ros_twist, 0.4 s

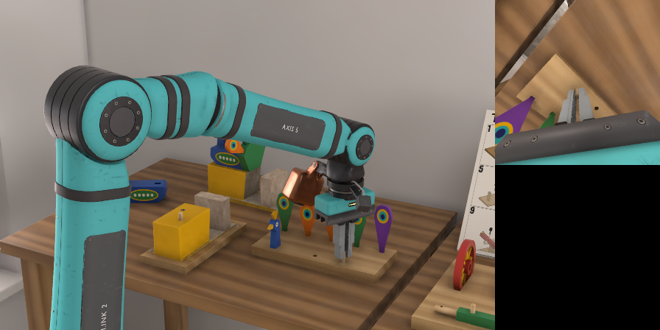R 584 -281 44, 0 1 -100, -76 65 1, 7. Base. Camera -848 -605 745, 89 32 -34, 34 -94 -1

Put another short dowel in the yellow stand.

twist: {linear: {x: -0.009, y: 0.030, z: 0.091}, angular: {x: 0.00, y: 0.00, z: 0.04}}
gripper: {position: 0.000}
cmd_vel: {linear: {x: 0.000, y: 0.000}, angular: {z: 0.000}}
